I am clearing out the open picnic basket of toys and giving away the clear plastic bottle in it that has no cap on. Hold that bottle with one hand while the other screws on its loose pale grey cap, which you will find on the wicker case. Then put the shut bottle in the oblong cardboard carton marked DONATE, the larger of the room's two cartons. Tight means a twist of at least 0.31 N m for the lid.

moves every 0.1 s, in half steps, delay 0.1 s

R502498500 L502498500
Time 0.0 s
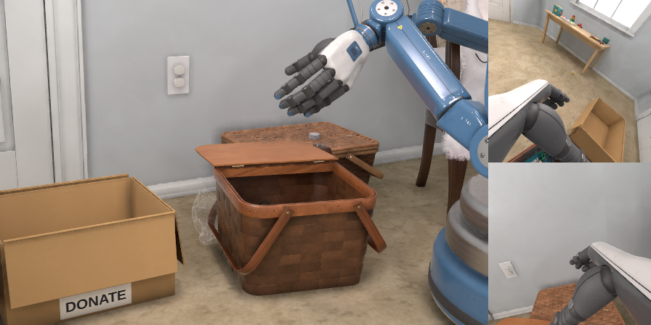C517 R584563766424565502489483598136t521485675i530648677m506649678r482650673l460647646e743556727 L528563621421556526516478596136t521515675i530352677m506351678r482350673l460353646e634582557

hold
Li501500500m501500500r500515502l500503502
Li503500500m502500500r501559491l502532509
Li503500500m503500500r502583458l508576494
Lr503569425l510585454
Lr502529441l507552436
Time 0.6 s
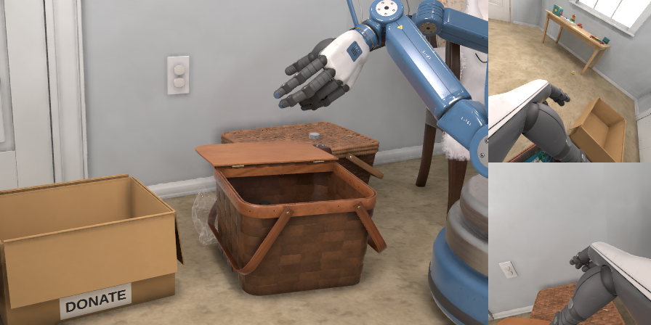C517 R584563766424565502489483598136t521485675i530648677m506649678r482650673l460647646e743556728 L529563621421556526516478596136t521515675i533352677m508351678r484428645l466415649e634582557

Lr501506472l501513451
L500498498l500499482
Li501502501r501500493l501499493
L498502502490512496500t500496501i501507501m500504500l501499496
L494508508476530488500t500493502i500510501m500507500
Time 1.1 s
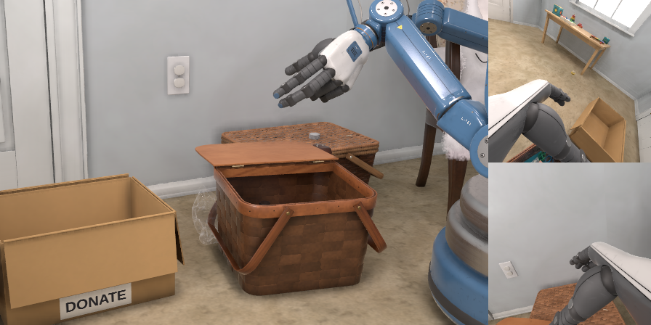C517 R584563766424565502489483598136t521485675i530648677m506649678r482650673l460647646e743556728 L528563621421556526516479596136t521516675i534353677m509351678r486443597l470445587e634582557

L490516512464548485500t500491501i500510500m500510500e447474429
L486524518456560487500t500490500i500509499m500510500e465472425
R500496498 L486530522454566489500t500490500i500510500m500511500e464466419
L488532524456566489500t500490500i500510500m500511500e446456413
L488530522460564491500t500490500i500510500m500511500e424444409
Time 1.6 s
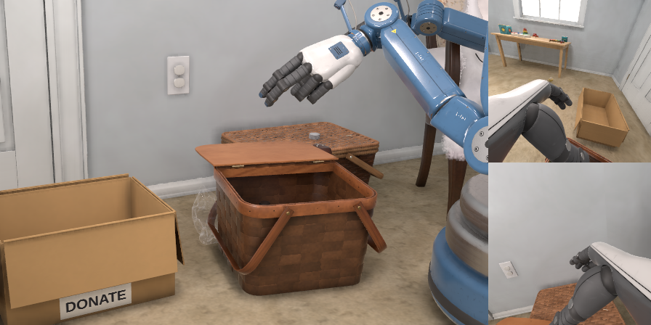C517 R584563766424565502489483598136t521485675i530648677m506649678r482650673l460647646e743556727 L526571626444576534558507581111t522501677i534371678m509367678r486443594l470445585e625576541

L486530524462560491500t500489500i500510500m500510500e418440417
L486532526466556493500t500489500i500510500m500510500e417440434
R502498500 L486530526468552493500t500490500i500511500m500510500e415440448
L488532526468550493500t500490500i500511500m500511500
L488530526470546495500t500490500i500511500m500511500
